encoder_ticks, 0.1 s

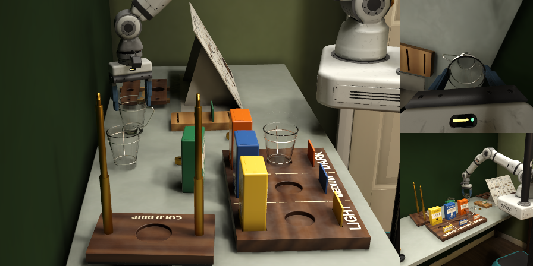R joints -22 58 73 0 48 76, 672 250 88, 0 0 -100, 80 60 0, 83. Torso joints 543. Base. Camera 113 1782 685, 21 -90 -39, -97 -23 -1
1795,2713,2884,2048,2596,2909,83,543,0,0,2048

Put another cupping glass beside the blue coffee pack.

1781,2676,2900,2047,2614,2910,77,544,0,0,2048
